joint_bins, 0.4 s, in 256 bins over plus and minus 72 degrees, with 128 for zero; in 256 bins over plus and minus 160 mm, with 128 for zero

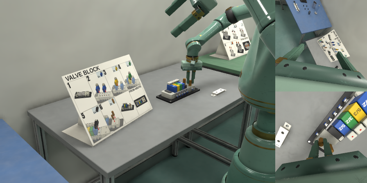R joints 67 55 -103 96 -130 71 -85, 397 -317 64, 0 0 -100, 91 41 0, 16. L joints 0 75 47 134 120 -118 -78, 361 423 511, 72 2 -69, 36 -87 35, 110. Torso joints 494. Base. Camera 199 1201 624, 30 -87 -38, -95 -32 0

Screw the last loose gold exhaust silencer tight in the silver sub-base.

118 129 142 129 121 135 203 0 128 128 128 128 128 128 128 255 128 128 128 128
